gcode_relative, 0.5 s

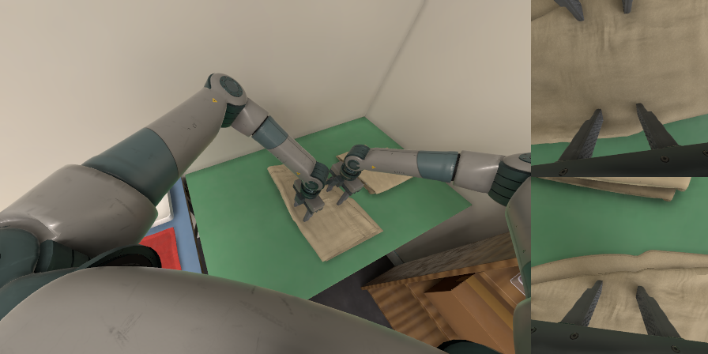R 594 -183 22, 1 0 -100, -77 -64 0, 64. L 481 -49 23, 0 1 -100, -77 -64 0, 64. Base. Head 14 54. Camera 127 16 737, 56 14 -82, 25 -97 0

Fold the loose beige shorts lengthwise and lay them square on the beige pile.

T2 G91 G1 X0.1 Y2.1 Z-0.7
